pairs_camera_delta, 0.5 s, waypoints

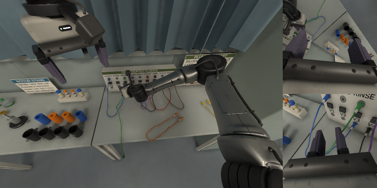R -121 -43 613, -65 -22 73, 72 -49 49, 25. L -143 -67 234, 0 67 74, -76 48 -44, 94. Base. Camera 606, 0 -67 -74

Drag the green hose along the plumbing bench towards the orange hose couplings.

R: position x=+5 y=+58 z=-40 rotation rx=+4.3 ry=-25.6 rz=-22.0 | L: position x=+0 y=+0 z=+0 | base forward=+0 left=+0 turn_left=+0.0
